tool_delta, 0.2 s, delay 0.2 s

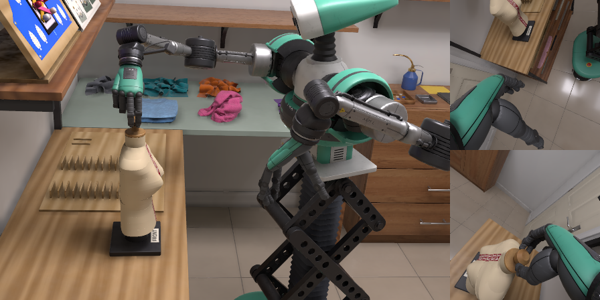R -201 539 1357, 0 100 -1, 8 -1 -100, 25, tips 16 28 123, 24 68 125, 6 68 124, -10 40 64, -21 40 57. L 181 548 1010, 31 93 -18, 80 -36 -48, 96, tips 15 12 123, 21 -106 124, 4 -106 125, -13 -107 122, -28 -104 102. Base. Camera 910, 2 41 91, 100 -6 0

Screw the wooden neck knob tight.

R500501499500500540484t502522494i498487497m499491497r500500496l501500497 L499500500 B500500500
